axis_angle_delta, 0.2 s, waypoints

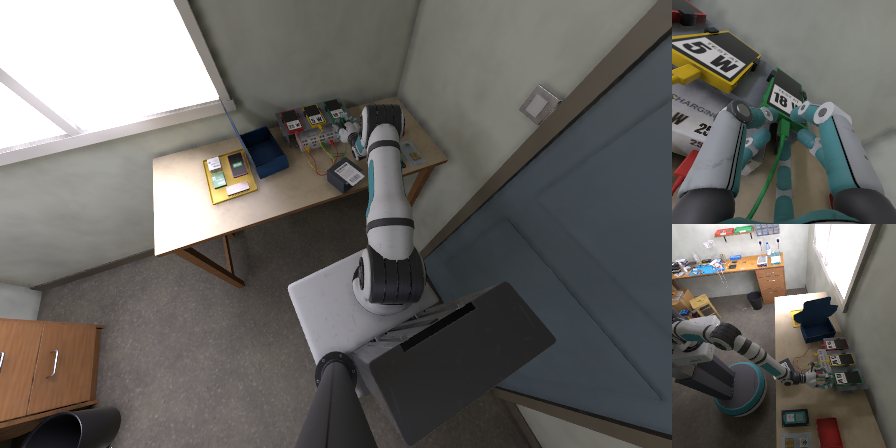R 843 -295 948, 98 -13 -18, -18 -93 -31, 35, tips 0 -26 146, 25 -8 147, 15 21 146, -15 21 147, -25 -8 146. Base. Camera 1 157 1696, 41 -20 -89, -44 -90 0

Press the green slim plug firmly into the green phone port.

position: -0.1 0.0 0.0; rotation: -0.78 -0.28 0.56 0.8; gripper: 1.7; thumb: 0.0 1.0 0.0; index: -1.1 0.3 0.0; middle: -0.5 -0.7 0.0; ring: 0.6 -0.9 0.0; little: 0.9 0.3 0.0
base: 0.1 0.0 0.0
